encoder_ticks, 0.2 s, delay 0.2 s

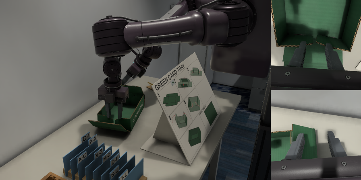R joints 89 30 -113 106 -45 -43 -36, 547 -48 121, 64 12 -76, 19 -98 0, 44. L joints 86 37 -107 95 -71 -5 68, 471 167 70, 0 0 -100, -98 -19 0, 36. Torso joints 775. Base. Camera -31 957 614, 41 -81 -42, -89 -45 -1
3056,2385,763,3254,1538,1561,1638,44,3022,2471,831,3130,1243,1987,2827,36,775,0,0,2048

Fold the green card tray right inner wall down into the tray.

3008,2330,742,3197,1586,1536,1621,45,3018,2470,828,3127,1247,1984,2825,36,774,0,0,2048
